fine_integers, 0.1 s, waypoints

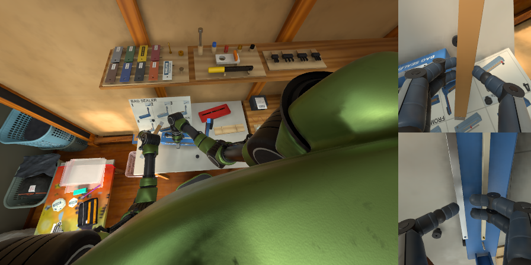R 449 -57 80, 5 -4 -100, 86 -50 6, 14, tips 0 -16 130, 12 15 130, -12 15 131. L 532 114 133, 24 -5 -97, 79 59 16, 19, tips 0 19 144, 12 -18 146, -12 -18 146. Base. Head -27 66. Camera 87 -27 997, 36 -19 -91, -46 -89 0
44887,-5746,8023,26736,15380,409,1426,0,-1619,12976,1152,1533,13048,-1151,1502,13053,53151,11405,13255,13269,25830,954,1938,0,1869,14437,1152,-1795,14580,-1151,-1764,14588,0,0,0,-4768,11519

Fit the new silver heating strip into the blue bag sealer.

44523,-5616,6873,26517,15251,642,1526,0,-1637,12902,1151,1520,13070,-1152,1551,13064,53160,11389,13305,13399,25742,1000,550,0,-1019,13041,1152,621,13558,-1152,847,13286,1,24,3,-4765,11518
